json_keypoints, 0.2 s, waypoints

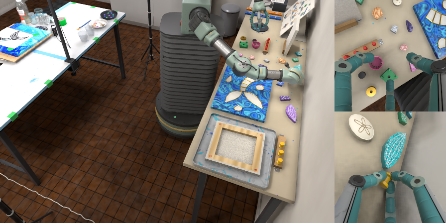R 692 -313 23, 47 67 -57, 88 -27 40, 12, tips 0 -16 147, 9 5 147, -13 8 147. L 458 17 190, 22 -41 -89, -24 -90 36, 70, tips 0 43 147, 37 -22 147, -37 -22 147. Base. Camera 12 -1666 1074, -7 68 -73, 99 11 0
{"right": {"points": [635.6, -393.9, 91.7, 677.8, -309.0, 16.5, 705.7, -317.5, 29.3], "thumb": [0.0, -15.8, 146.7], "index": [9.4, 5.2, 146.9], "middle": [-13.1, 7.9, 147.5]}, "left": {"points": [432.5, 66.0, 295.9, 447.5, -24.0, 205.9, 469.4, 57.1, 173.5], "thumb": [0.0, 43.5, 146.8], "index": [37.0, -21.5, 146.7], "middle": [-37.0, -21.5, 146.7]}, "base": [0.0, 0.0, 0.000]}

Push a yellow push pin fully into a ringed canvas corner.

{"right": {"points": [635.5, -393.8, 91.7, 682.9, -310.5, 18.8, 700.4, -315.8, 26.9], "thumb": [0.0, -3.2, 142.4], "index": [-0.9, -0.7, 140.4], "middle": [1.5, -1.0, 140.1]}, "left": {"points": [432.4, 65.9, 296.0, 447.4, -24.2, 205.9, 469.5, 57.3, 173.5], "thumb": [0.0, 44.3, 147.0], "index": [37.2, -22.0, 147.0], "middle": [-37.2, -22.0, 146.9]}}
